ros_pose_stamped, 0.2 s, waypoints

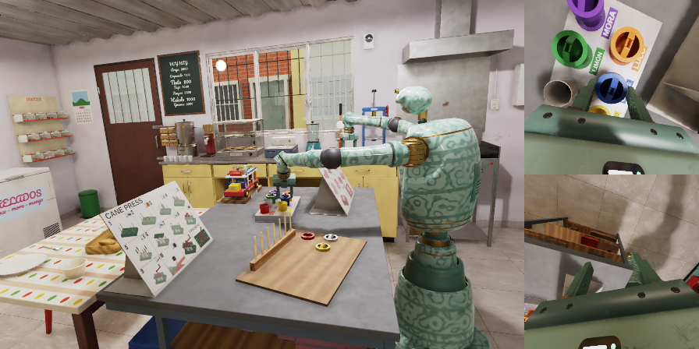R 592 -392 1077, 0 0 -100, -62 -78 0, 69. L 650 305 949, 18 -28 -94, -85 -52 -1, 54. Base. Camera -239 1610 1413, 61 -77 -21, -79 -61 -7
right_pose: {position: {x: 0.5923, y: -0.3918, z: 1.0772}, orientation: {x: -0.944, y: 0.331, z: 0.002, w: 0.001}}
right_gripper: {position: 0.0694}
left_pose: {position: {x: 0.6500, y: 0.3046, z: 0.9488}, orientation: {x: 0.859, y: -0.483, z: 0.151, w: 0.078}}
left_gripper: {position: 0.0535}
base: {forward: 0.0000, left: 0.0000, turn_left: 0.000}

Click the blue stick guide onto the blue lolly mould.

right_pose: {position: {x: 0.5921, y: -0.3917, z: 1.0774}, orientation: {x: -0.944, y: 0.331, z: 0.002, w: 0.002}}
left_pose: {position: {x: 0.6510, y: 0.3040, z: 0.9431}, orientation: {x: 0.868, y: -0.484, z: 0.099, w: 0.045}}
left_gripper: {position: 0.0419}
